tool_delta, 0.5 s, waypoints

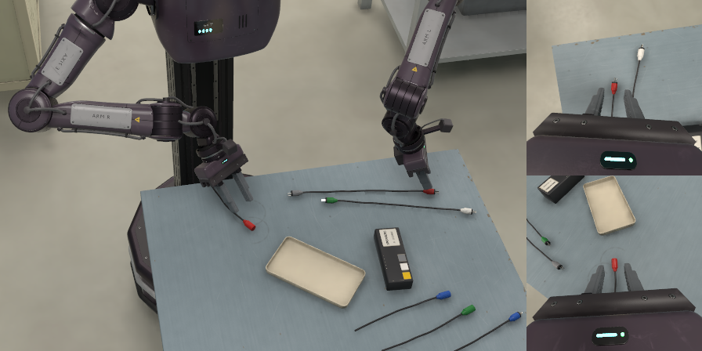R -7 1524 1275, 46 77 -44, -69 0 -72, 36. L 428 1534 1370, 42 91 -2, -4 0 -100, 36. Camera 1591, 2 75 66, 100 -3 0

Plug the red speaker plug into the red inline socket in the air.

R480501550499501501500 L491500541500500500500
